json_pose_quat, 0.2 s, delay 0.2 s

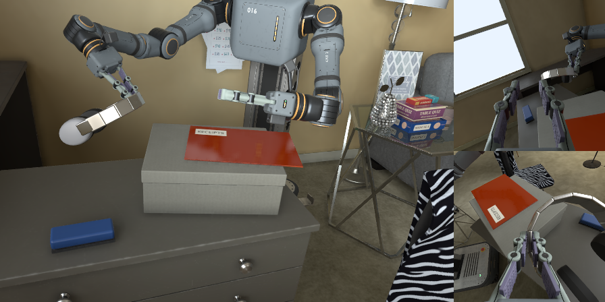R 674 -140 888, 6 79 -61, 97 -19 -15, 8. L 700 147 961, 52 -85 11, -79 -53 -32, 37. Camera 1383 452 1210, -82 -35 -46, -43 90 9
{"right": {"position": [0.674, -0.140, 0.888], "rotation": [0.330, -0.711, -0.546, -0.295], "gripper": 0.008}, "left": {"position": [0.700, 0.147, 0.961], "rotation": [0.251, 0.520, -0.416, 0.703], "gripper": 0.037}}

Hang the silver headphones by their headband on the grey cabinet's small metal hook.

{"right": {"position": [0.644, -0.058, 0.947], "rotation": [0.476, -0.672, -0.487, -0.290], "gripper": 0.000}, "left": {"position": [0.705, 0.140, 0.960], "rotation": [0.252, 0.513, -0.418, 0.706]}}
